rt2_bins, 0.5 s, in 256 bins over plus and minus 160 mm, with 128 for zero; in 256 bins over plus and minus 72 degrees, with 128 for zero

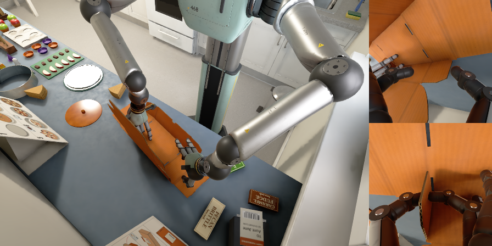R 519 -93 889, 14 -16 -98, 19 97 -14, 0, tips 0 -12 128, 23 81 143, 0 4 130, -23 77 145. L 560 215 955, -6 -52 -85, 69 60 -41, 56, tips 0 41 140, 23 -100 132, 0 -32 132, -23 -98 133. Base. Camera 818 382 1672, -48 -32 -81, -59 81 3

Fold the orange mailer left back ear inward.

0 128 128 128 128 128 128 255 128 128 128 128 128 128 128 128 128 128 128 128 137 123 110 106 119 109 163 128 124 124 128 128 128 128 129 128 128 128 128 128 128 128
